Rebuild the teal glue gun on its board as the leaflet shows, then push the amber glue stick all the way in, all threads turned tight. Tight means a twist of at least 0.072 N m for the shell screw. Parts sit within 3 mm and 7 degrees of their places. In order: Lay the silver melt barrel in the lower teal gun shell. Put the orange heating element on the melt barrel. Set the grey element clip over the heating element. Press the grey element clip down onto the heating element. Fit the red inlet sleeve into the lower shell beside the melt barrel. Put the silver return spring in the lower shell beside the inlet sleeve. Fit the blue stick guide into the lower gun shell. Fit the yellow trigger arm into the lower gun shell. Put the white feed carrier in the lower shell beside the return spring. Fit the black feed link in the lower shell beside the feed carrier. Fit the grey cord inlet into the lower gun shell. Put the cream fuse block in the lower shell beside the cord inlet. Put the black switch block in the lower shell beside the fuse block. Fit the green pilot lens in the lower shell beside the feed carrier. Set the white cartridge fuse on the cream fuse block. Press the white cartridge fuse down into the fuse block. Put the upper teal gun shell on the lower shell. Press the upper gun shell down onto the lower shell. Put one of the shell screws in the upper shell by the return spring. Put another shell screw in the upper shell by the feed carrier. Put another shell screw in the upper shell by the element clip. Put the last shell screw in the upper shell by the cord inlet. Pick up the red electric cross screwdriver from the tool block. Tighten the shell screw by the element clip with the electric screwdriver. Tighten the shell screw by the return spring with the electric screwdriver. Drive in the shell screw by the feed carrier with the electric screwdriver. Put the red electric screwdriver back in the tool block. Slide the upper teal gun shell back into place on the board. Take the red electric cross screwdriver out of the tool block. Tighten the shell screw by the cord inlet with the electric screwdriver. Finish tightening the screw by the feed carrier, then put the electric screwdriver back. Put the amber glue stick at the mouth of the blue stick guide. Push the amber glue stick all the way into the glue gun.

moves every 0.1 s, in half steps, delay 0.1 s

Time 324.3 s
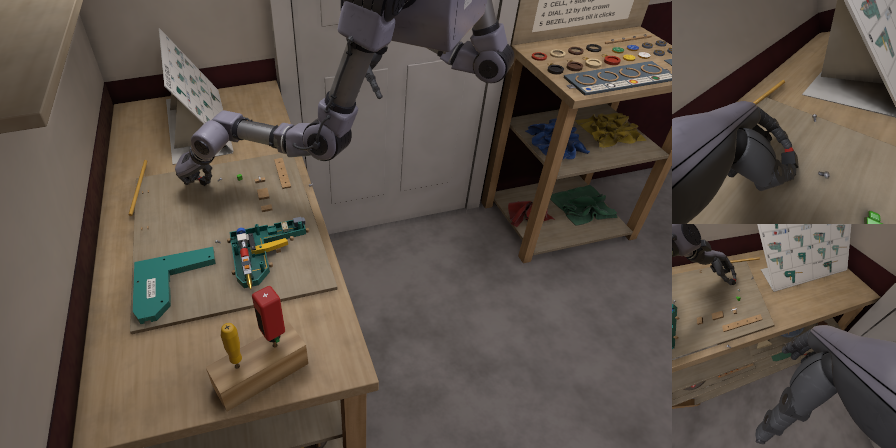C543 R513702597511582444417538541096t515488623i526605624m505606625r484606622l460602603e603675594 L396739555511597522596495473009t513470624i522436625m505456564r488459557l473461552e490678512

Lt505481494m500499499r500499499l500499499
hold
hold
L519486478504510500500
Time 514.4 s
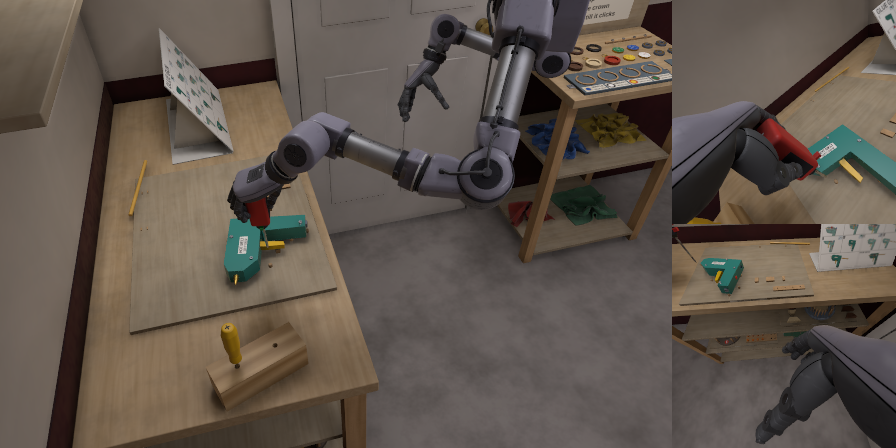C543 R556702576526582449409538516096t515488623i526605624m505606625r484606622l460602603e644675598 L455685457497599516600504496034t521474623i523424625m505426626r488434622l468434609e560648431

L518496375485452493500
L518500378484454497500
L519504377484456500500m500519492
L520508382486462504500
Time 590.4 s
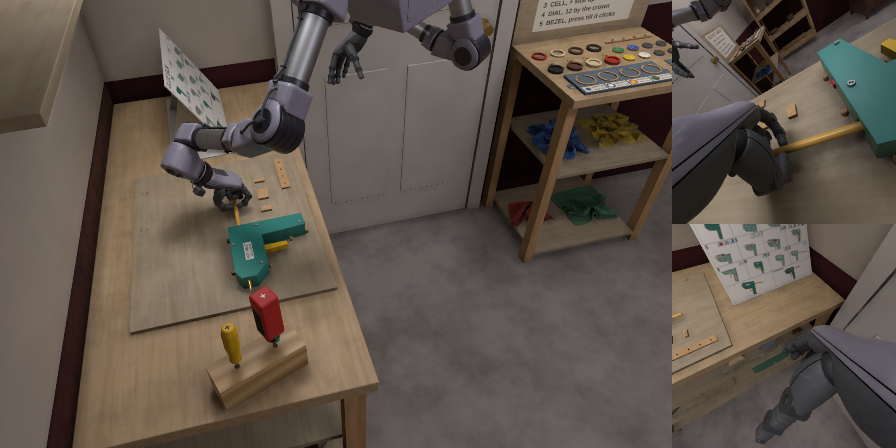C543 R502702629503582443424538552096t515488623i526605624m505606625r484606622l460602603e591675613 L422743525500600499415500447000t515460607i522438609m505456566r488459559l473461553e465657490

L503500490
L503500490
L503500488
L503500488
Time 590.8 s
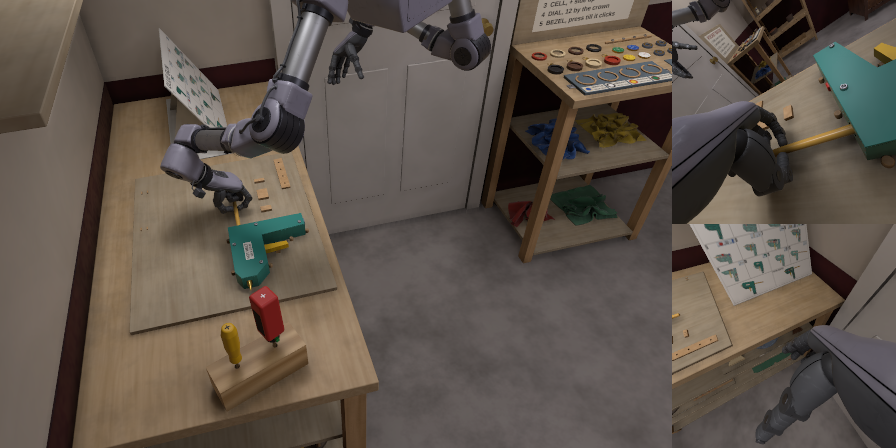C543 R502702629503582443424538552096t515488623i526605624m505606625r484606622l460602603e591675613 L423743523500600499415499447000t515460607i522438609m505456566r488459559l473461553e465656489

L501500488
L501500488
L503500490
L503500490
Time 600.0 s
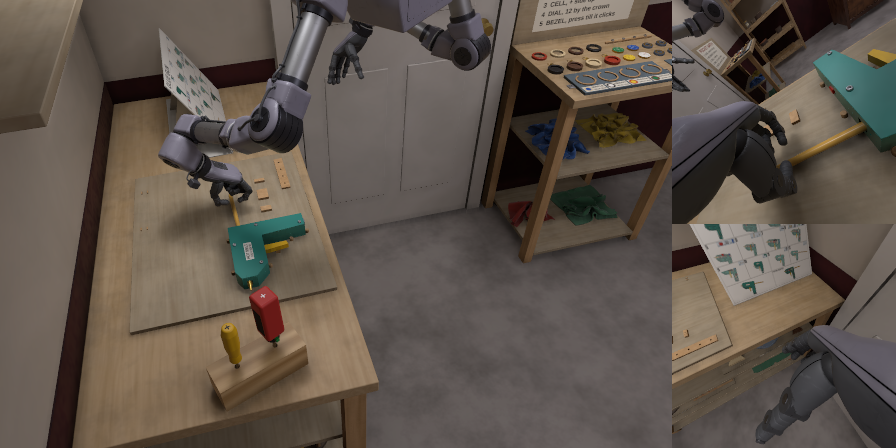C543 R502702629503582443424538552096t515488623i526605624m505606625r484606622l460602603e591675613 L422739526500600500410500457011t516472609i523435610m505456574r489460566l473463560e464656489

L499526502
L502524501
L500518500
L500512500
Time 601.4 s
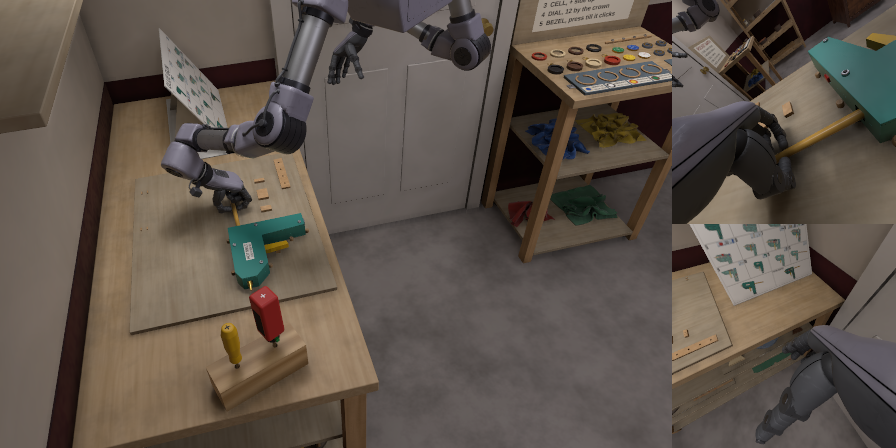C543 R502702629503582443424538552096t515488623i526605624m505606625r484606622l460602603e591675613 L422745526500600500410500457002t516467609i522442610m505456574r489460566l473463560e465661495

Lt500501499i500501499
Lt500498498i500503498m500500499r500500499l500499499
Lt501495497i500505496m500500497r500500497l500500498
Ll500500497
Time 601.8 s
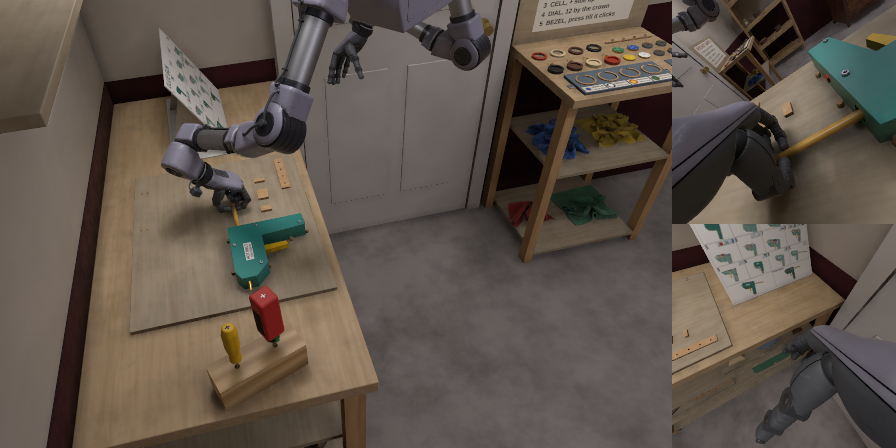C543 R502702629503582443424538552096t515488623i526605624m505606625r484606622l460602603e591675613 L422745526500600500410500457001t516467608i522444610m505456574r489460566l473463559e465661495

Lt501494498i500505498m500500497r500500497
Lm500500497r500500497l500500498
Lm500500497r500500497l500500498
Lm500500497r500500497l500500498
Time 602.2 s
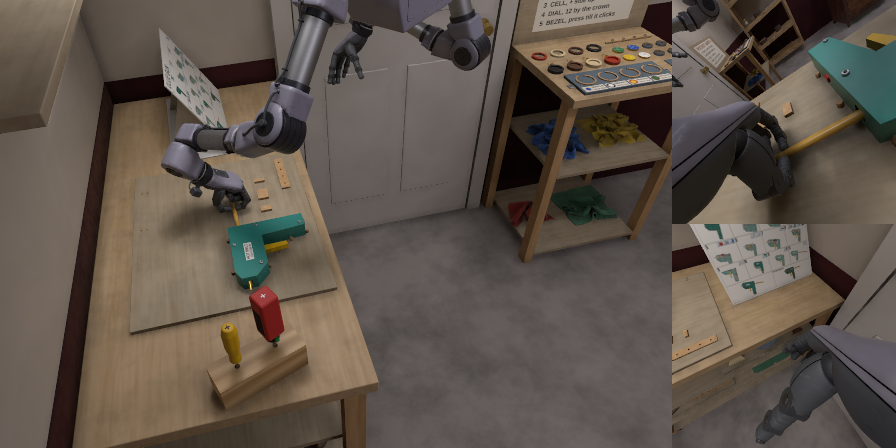C543 R502702629503582443424538552096t515488623i526605624m505606625r484606622l460602603e591675613 L422745526500600500410500457000t516465608i522445609m505456570r489460562l473463556e465661495

Lm500500497r500499497l500500498
L501498502502500501500
L503494503506502502500m500500497r500499498l500499498
L503494503506504502500
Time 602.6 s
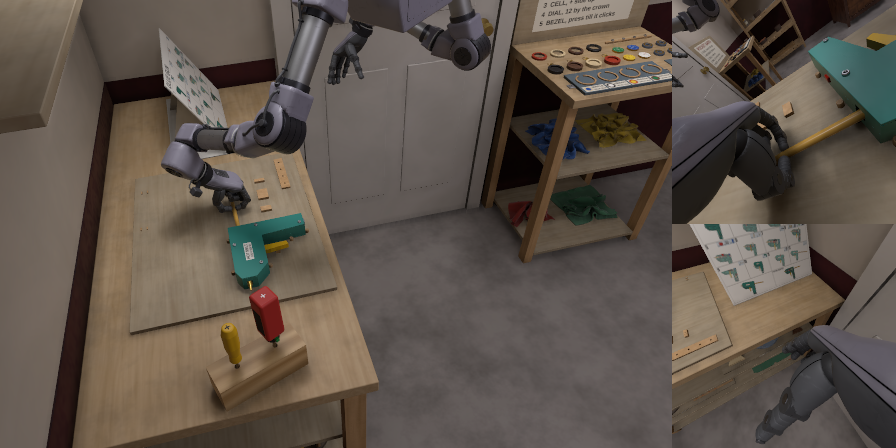C543 R502702629503582443424538552096t515488623i526605624m505606625r484606622l460602603e591675613 L422745527500600500410500457000t516465608i522446609m505456566r488459558l473463554e465661494

L503494503506504502500
L503494505506504502500t501494498i500506497m500499498r500499499l500499499
L501494504506504502500
L501496502
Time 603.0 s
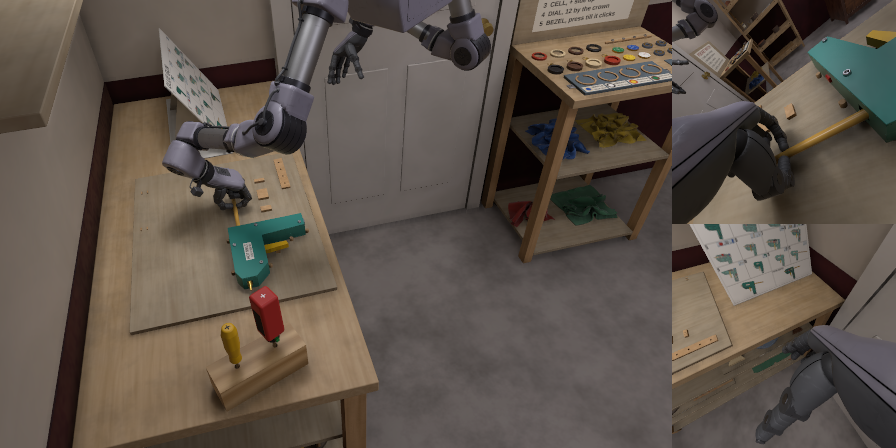C543 R502702629503582443424538552096t515488623i526605624m505606625r484606622l460602603e591675613 L423744528499600505409501460000t516465608i522446609m505456564r488458557l473461552e465659492

Lr500499499l500499499
hold
hold
L501500498
L501500496
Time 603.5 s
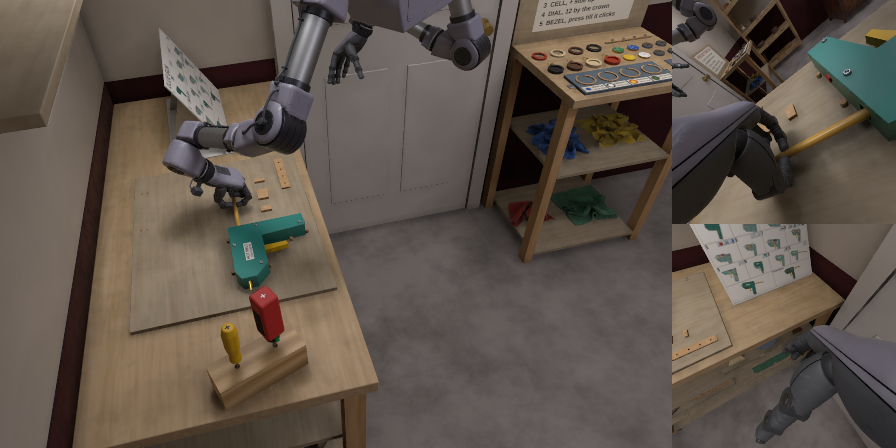C543 R502702629503582443424538552096t515488623i526605624m505606625r484606622l460602603e591675613 L423743528498600506408501460000t516465608i522446609m505455563r488457555l472460551e465658492

L502500494
L500500494
L500500494
hold
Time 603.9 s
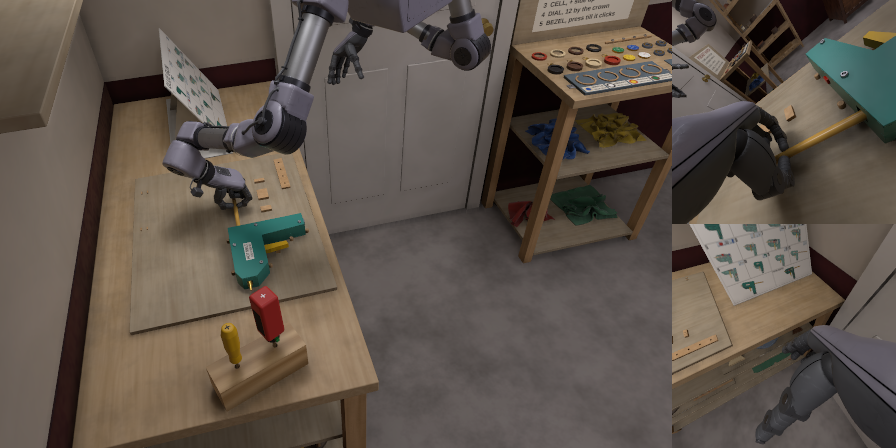C543 R502702629503582443424538552096t515488623i526605624m505606625r484606622l460602603e591675613 L423743527498600506408501460000t516465608i522446609m505455563r488457555l472460551e465658491

L502500494
L502500492
L500500500
hold
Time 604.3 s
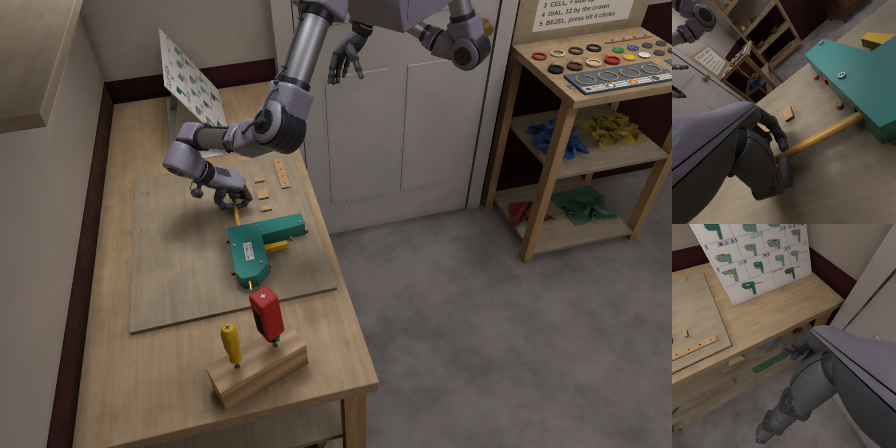C543 R502702629503582443424538552096t515488623i526605624m505606625r484606622l460602603e591675613 L424743526498600507408501460000t515465608i522446609m505455563r488457555l472460551e465657490

hold
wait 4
L499500502
L499502504498500499500
L498504506496500499500
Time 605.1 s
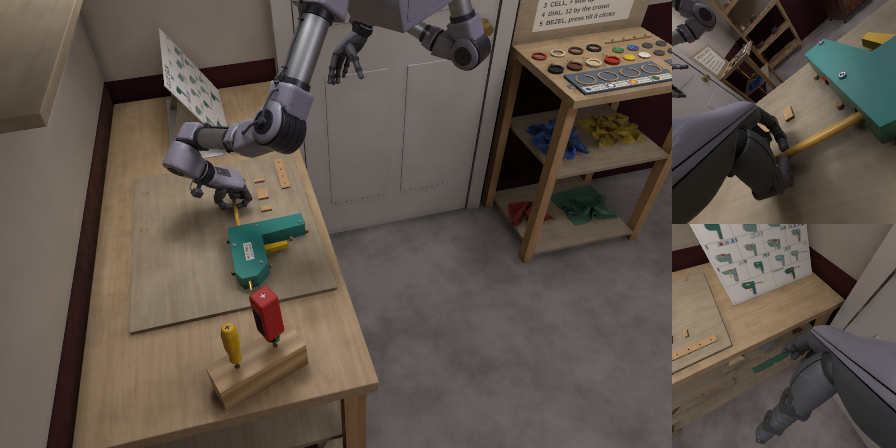C543 R502702629503582443424538552096t515488623i526605624m505606625r484606622l460602603e591675613 L423743527498600506408501460000t515465608i522446609m505455563r488457555l472460551e465658491

L498504506
L499502502498500499500
L499500498
L501500496
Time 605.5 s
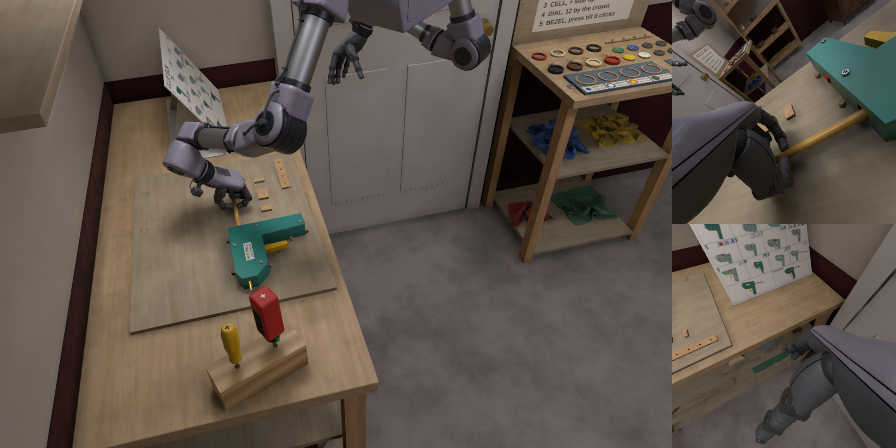C543 R502702629503582443424538552096t515488623i526605624m505606625r484606622l460602603e591675613 L423744527499600504408501460000t515465608i522446609m505455563r488457555l472460551e466659493

L502500494
L502500494
L502500494
L502500494
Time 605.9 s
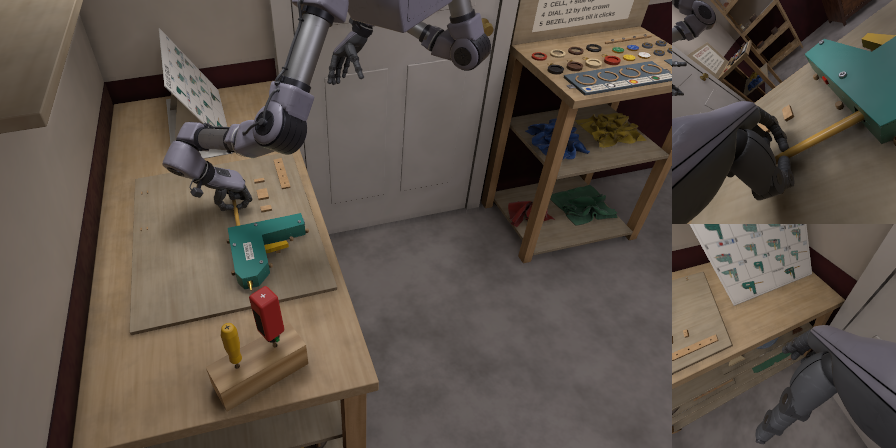C543 R502702629503582443424538552096t515488623i526605624m505606625r484606622l460602603e591675613 L423744526499600504408501460000t515465608i522446609m505455563r488457555l472460551e466659492

L500500500
L500500500
hold
hold
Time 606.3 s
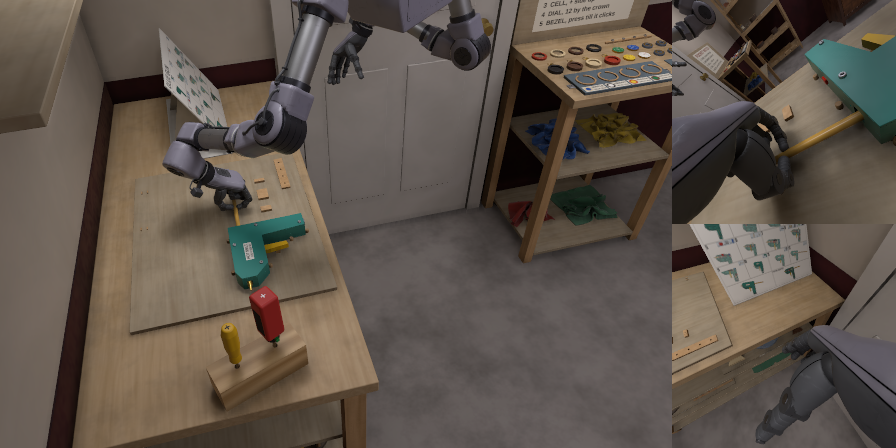C543 R502702629503582443424538552096t515488623i526605624m505606625r484606622l460602603e591675613 L423744526499600504408501460000t515465608i522446609m505455563r488457555l472460551e466659492

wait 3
L499500502
L499500504
L496498505
L495496503502498501500
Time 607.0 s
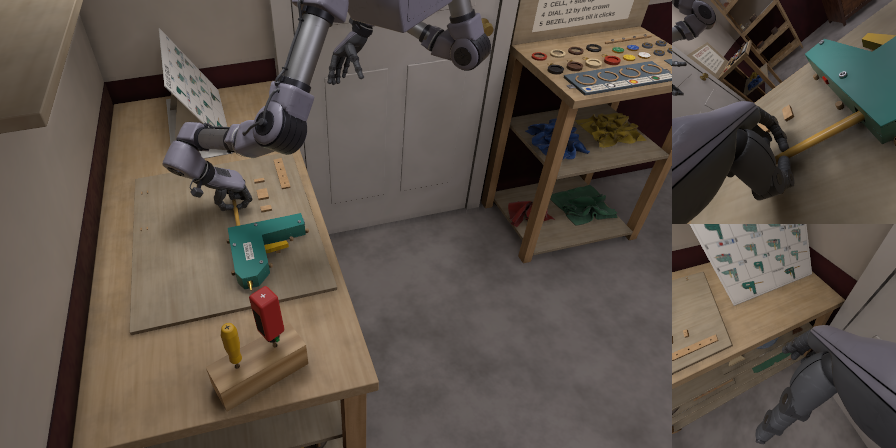C543 R502702629503582443424538552096t515488623i526605624m505606625r484606622l460602603e591675613 L423744527499600504408501460000t515465608i522446609m505455563r488457555l472460551e466659492

L496496501504496501500
L496496501504496501500
hold
hold
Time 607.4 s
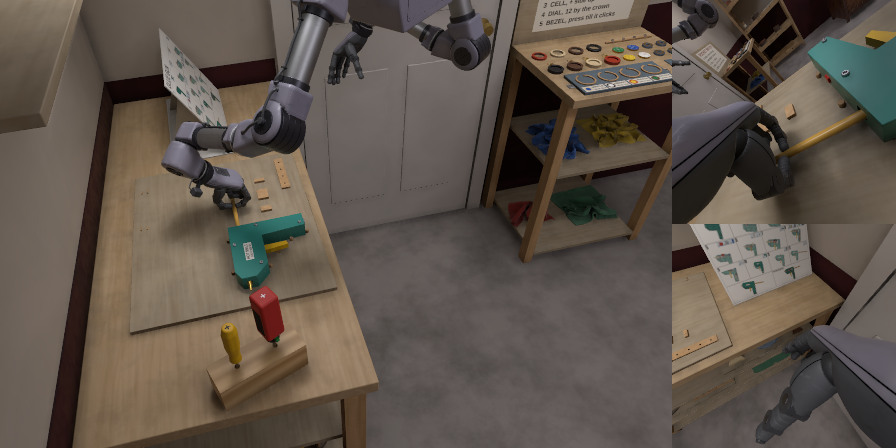C543 R502702629503582443424538552096t515488623i526605624m505606625r484606622l460602603e591675613 L422743527498600506409501458000t515465608i522446609m505455563r488457555l472460551e465658491

hold
hold
L499500496
hold
L502500494
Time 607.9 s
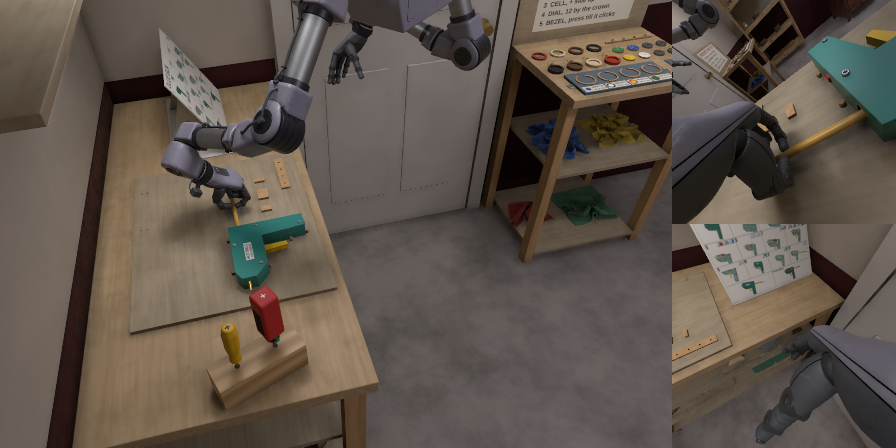C543 R502702629503582443424538552096t515488623i526605624m505606625r484606622l460602603e591675613 L422743527498600506409501458000t515465608i522446609m505455563r488457555l472460551e465658491

L502500494
L502500494
L502500494
L501498496
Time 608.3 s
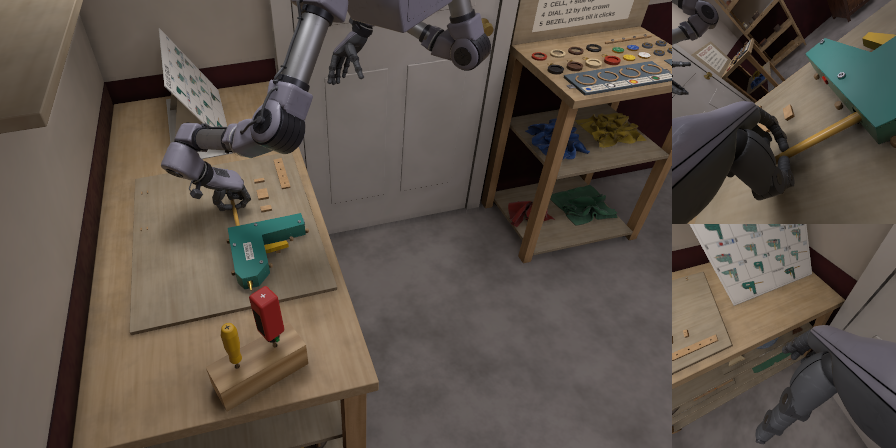C543 R502702629503582443424538552096t515488623i526605624m505606625r484606622l460602603e591675613 L423743526498600506409501458000t515465608i522446609m505455563r488457555l472460551e465657490

L501498496
L502500494
L502500494
L502500494
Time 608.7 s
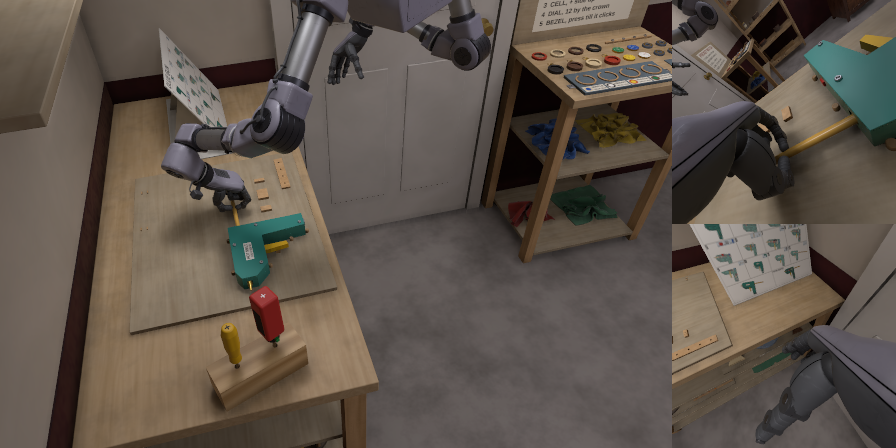C543 R502702629503582443424538552096t515488623i526605624m505606625r484606622l460602603e591675613 L423743525498600506409501458000t515465608i522446609m505455563r488457555l472460551e465656489

L501500496
L501500496
hold
hold
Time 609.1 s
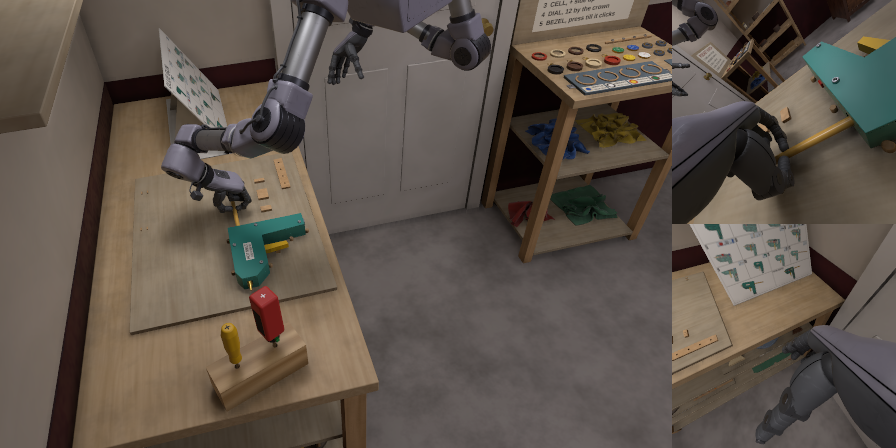C543 R502702629503582443424538552096t515488623i526605624m505606625r484606622l460602603e591675613 L423743524498600506409501458000t515465608i522446609m505455563r488457555l472460551e465656489

hold
L501500498
L501500496
L502500492
L502500492
L502500492
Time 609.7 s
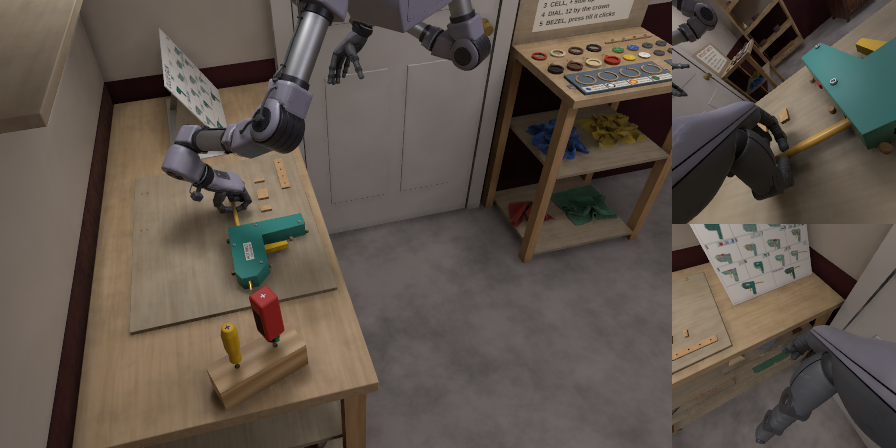C543 R502702629503582443424538552096t515488623i526605624m505606625r484606622l460602603e591675613 L424743523498600506409501458000t515465608i522446609m505455563r488457555l472460551e465655488

L502500492
L502500492
L502500492
L502500492
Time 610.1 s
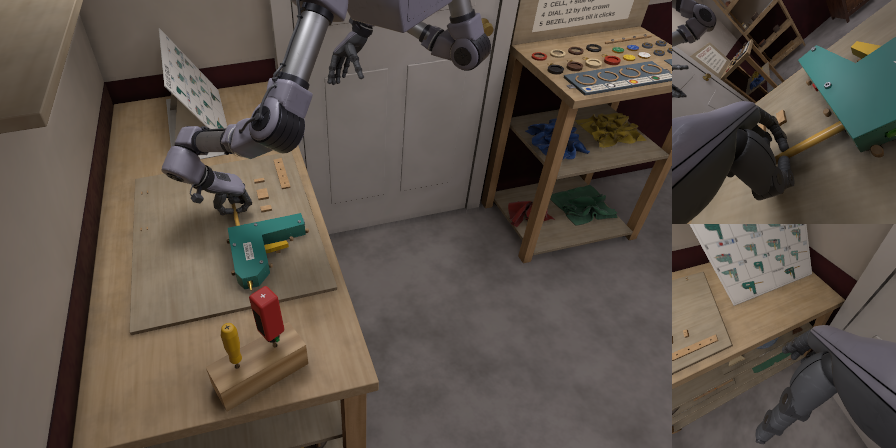C543 R502702629503582443424538552096t515488623i526605624m505606625r484606622l460602603e591675613 L424743521498600506409501458000t515465608i522446609m505455563r488457555l472460551e465654487

L502500494
L501500496
L501500496
L502500494
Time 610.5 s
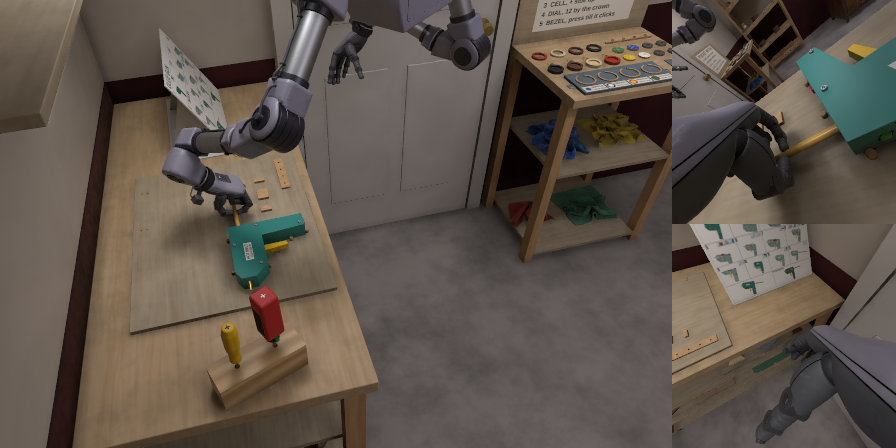C543 R502702629503582443424538552096t515488623i526605624m505606625r484606622l460602603e591675613 L425743520498600506409501458000t515465608i522446609m505455563r488457555l472460551e465653486

hold
L501500496
L502500494
L500500500
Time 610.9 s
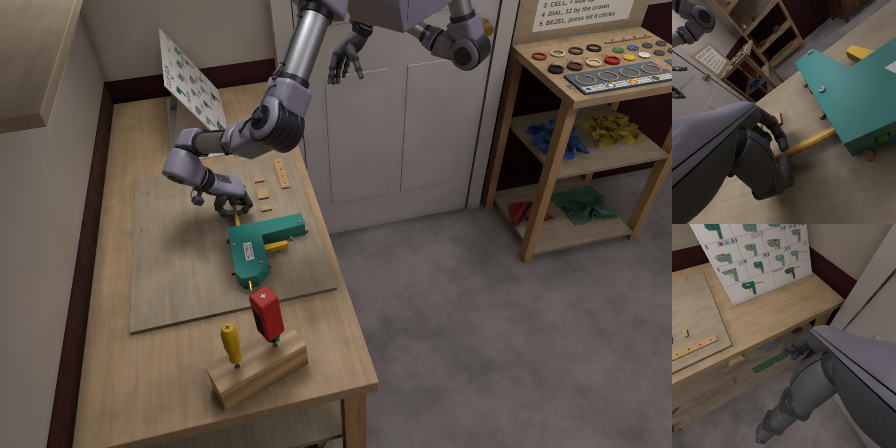C543 R502702629503582443424538552096t515488623i526605624m505606625r484606622l460602603e591675613 L425743519498600506409501458000t515465608i522446609m505455563r488457555l472460551e465653486

L500500500
hold
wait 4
Lt502496498i500503498
Lt500499500i500501500
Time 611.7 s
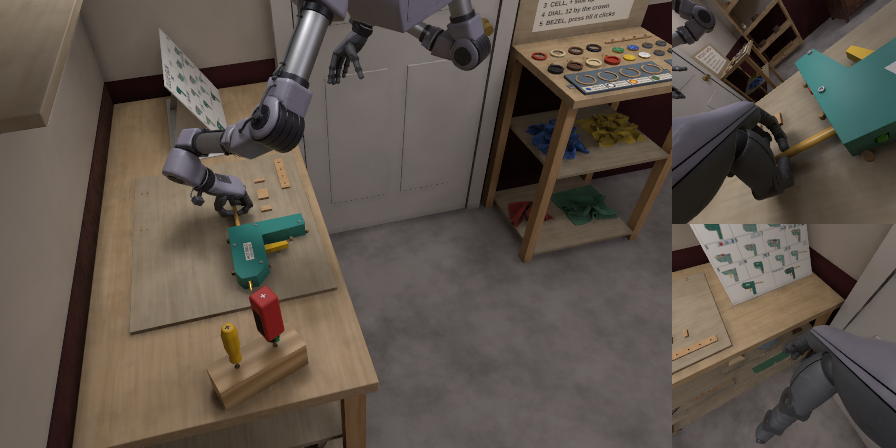C543 R502702629503582443424538552096t515488623i526605624m505606625r484606622l460602603e591675613 L425743519498600506409501458000t515465608i522446609m505455563r488457555l472460551e465653486

Lt500501500i500499500
hold
Lt500501500
Lt500501500i500499500
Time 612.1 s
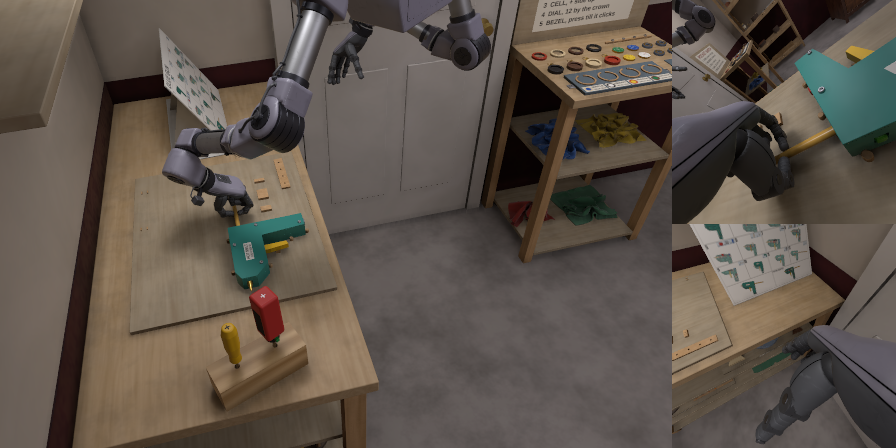C543 R502702629503582443424538552096t515488623i526605624m505606625r484606622l460602603e591675613 L425743519498600506409501458001t515466609i522444610m505455563r488457555l472460551e465653486

Lt500504500i500496500
Lt501507500i501491500m500501504r500502504l500501503
Lt501508500i501490500m500502507r500503506l501502505
Lt500504500m500502507r500503507l501502506
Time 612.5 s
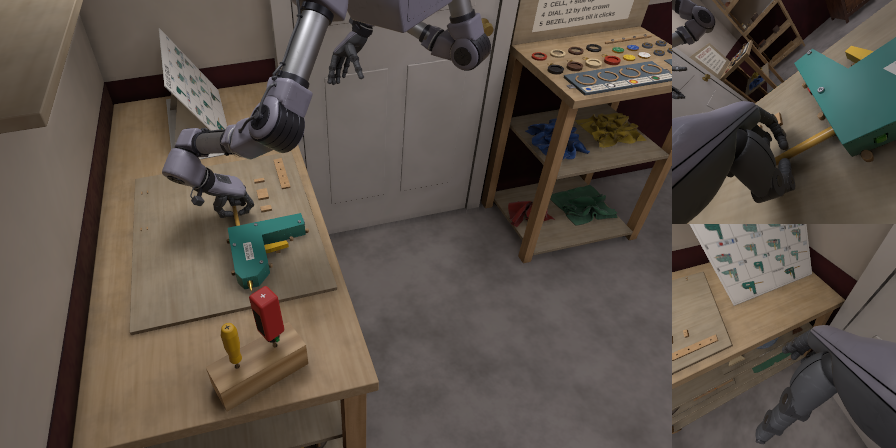C543 R502702629503582443424538552096t515488623i526605624m505606625r484606622l460602603e591675613 L425743519498600506409501458007t515470608i522440610m505456564r488458556l472460552e465653486

Lt500501500m500500506r500501506l500501505
Lm500499504r500500504
Lm500499503l500500502
Lr500500501
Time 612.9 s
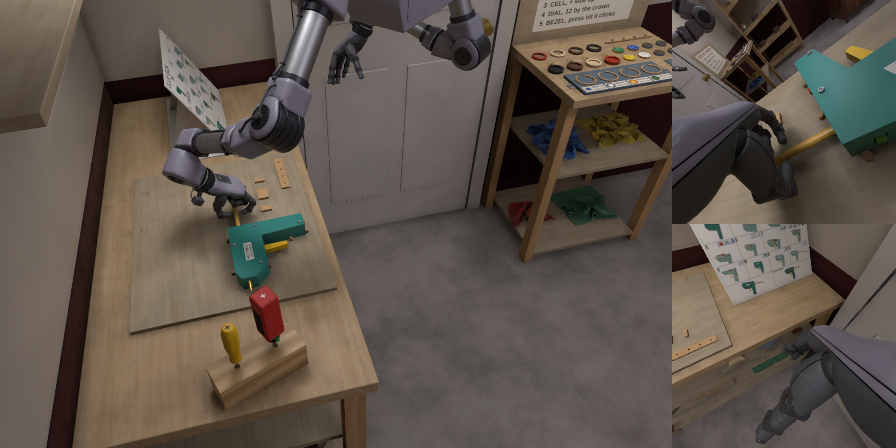C543 R502702629503582443424538552096t515488623i526605624m505606625r484606622l460602603e591675613 L425743519498600506409501458014t515474608i523433610m505457572r489460565l473462558e465653486

Lm500500501r500500501
hold
L500498500
L500492500
L500484500
L500480500
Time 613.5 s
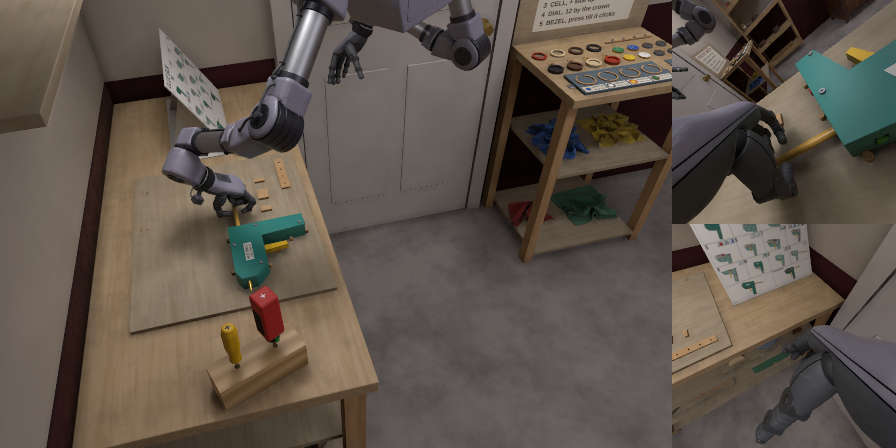C543 R502702629503582443424538552096t515488623i526605624m505606625r484606622l460602603e591675613 L425742519498600506409501458014t515474608i523433610m505457574r489460566l473462559e465652485

L500474500
L498458499
L499440498
L499424498
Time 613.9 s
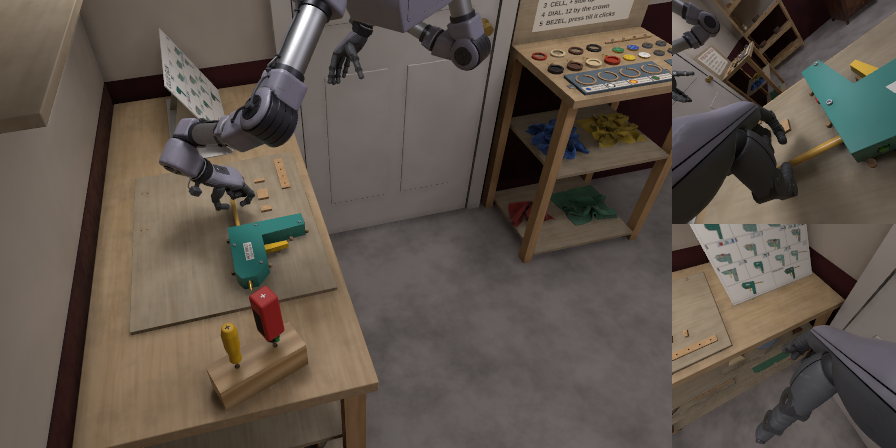C543 R502702629503582443424538552096t515488623i526605624m505606625r484606622l460602603e591675613 L425735519498600506409501458014t515474608i523433610m505457574r489460566l473462559e462645480

L501418498
L501426498
L500444500
L499472502
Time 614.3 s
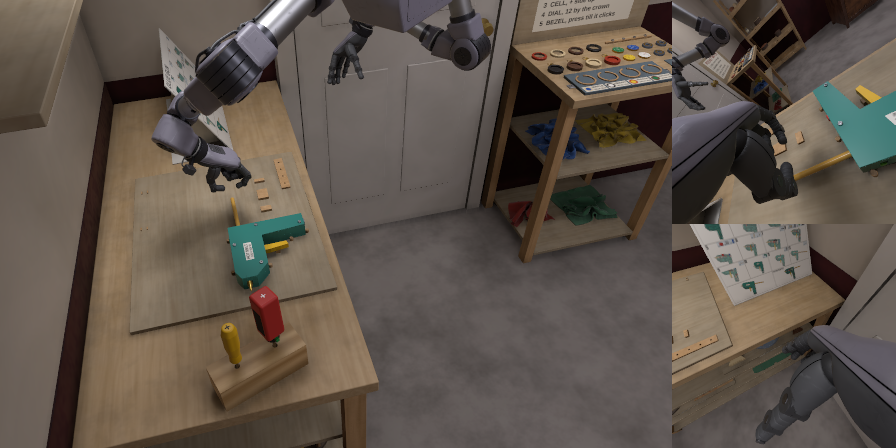C543 R502702629503582443424538552096t515488623i526605624m505606625r484606622l460602603e591675613 L425719519498600506409500458014t515474608i523433610m505457574r489460566l473462559e448617474

L499492502
hold
hold
hold
